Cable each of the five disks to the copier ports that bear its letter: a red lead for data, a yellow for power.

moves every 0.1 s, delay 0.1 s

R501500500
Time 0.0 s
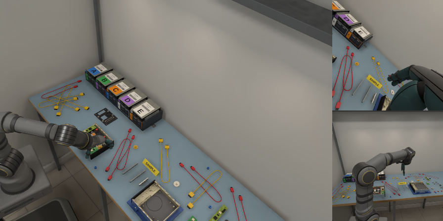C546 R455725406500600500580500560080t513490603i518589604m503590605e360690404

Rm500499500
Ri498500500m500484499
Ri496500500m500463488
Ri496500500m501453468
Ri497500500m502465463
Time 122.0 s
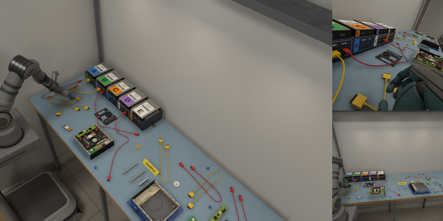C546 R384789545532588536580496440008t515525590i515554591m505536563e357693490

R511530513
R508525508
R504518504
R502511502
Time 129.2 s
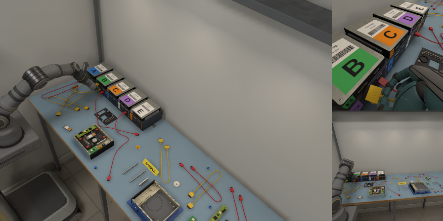C546 R415782566504579561575538446000t516531591i518543592m505538555e372701482

R503500502
R503499502500501500500
R503498502500502500500
R501498501500507500500
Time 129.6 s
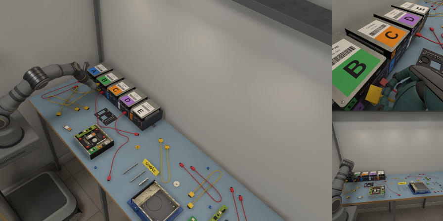C546 R416782567505579561575538446000t516531591i518543592m505538555e373701483

R500498501500513500500
R498498501500519500500
R497498502500522500500
R497498504499523501500
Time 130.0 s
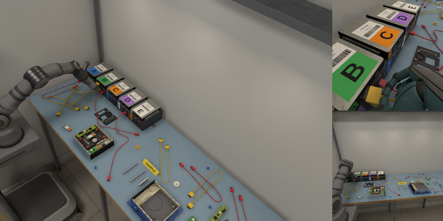C546 R416781567512579560567538436000t516531591i518543592m505538555e372702485

R497499505499521501500t500505498
R498499506498515501500t500506497i500494496m500500499
R500499507498509502500t500507497i500493496
Rt500508496i499493495
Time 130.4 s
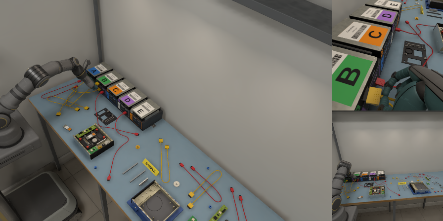C546 R415781568523580555553537424000t515531590i519542592m505538554e370705490

R502500505499501501500i499492495m500500499
Rt501509496
R503500503
R503500502500499501500
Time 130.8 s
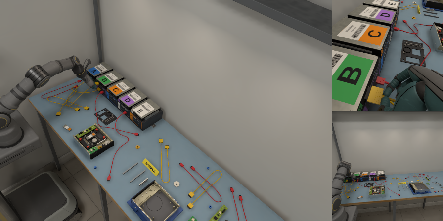C546 R415781569523581554551537422000t514531590i516543592m506538553e370706492

hold
hold
hold
hold
hold
